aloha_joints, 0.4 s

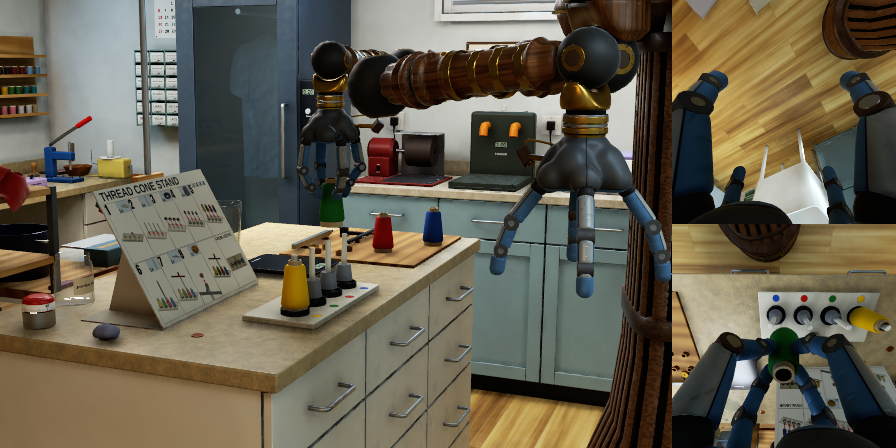R joints 20 87 -87 100 87 -94 47, 631 41 1096, -1 -1 -100, 84 54 -1, 38, tips 0 -29 179, 29 0 178, 0 28 178, -29 0 179. L joints 27 84 86 119 -87 -97 -55, 150 748 1098, 0 0 -100, 0 -100 0, 195, tips 0 110 179, 110 0 179, 0 -110 179, -110 0 179. Torso joints 403. Base. Camera 248 2052 1376, 18 -97 -17, -98 -18 0
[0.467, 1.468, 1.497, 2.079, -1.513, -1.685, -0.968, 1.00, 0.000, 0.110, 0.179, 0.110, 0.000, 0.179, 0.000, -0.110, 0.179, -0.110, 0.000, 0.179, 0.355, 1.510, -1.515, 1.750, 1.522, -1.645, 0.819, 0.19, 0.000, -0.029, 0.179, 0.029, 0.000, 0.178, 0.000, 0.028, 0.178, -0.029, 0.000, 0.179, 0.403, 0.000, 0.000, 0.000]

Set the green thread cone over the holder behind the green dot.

[0.467, 1.471, 1.493, 2.081, -1.518, -1.688, -0.970, 1.00, 0.000, 0.110, 0.179, 0.110, 0.000, 0.179, 0.000, -0.110, 0.179, -0.110, 0.000, 0.179, 0.120, 1.538, -1.500, 1.537, 1.530, -1.640, 0.840, 0.12, 0.000, -0.014, 0.171, 0.006, -0.001, 0.166, 0.000, 0.007, 0.167, -0.005, -0.002, 0.166, 0.401, 0.000, 0.000, 0.000]
